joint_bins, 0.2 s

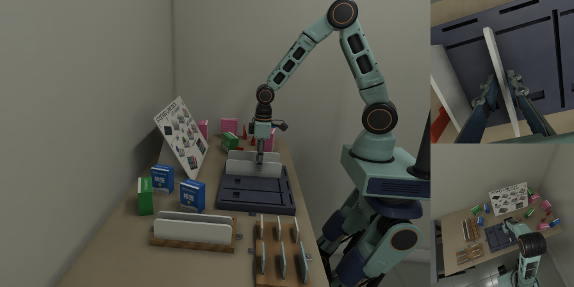R joints 20 23 14 123 -10 34 1, 422 -52 67, 1 0 -100, 0 100 0, 20. Torso joints 390. Base. Camera 477 1084 570, 10 -93 -35, -99 -11 2

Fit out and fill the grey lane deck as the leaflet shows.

128 128 128 128 128 128 128 37 128 128 128 128
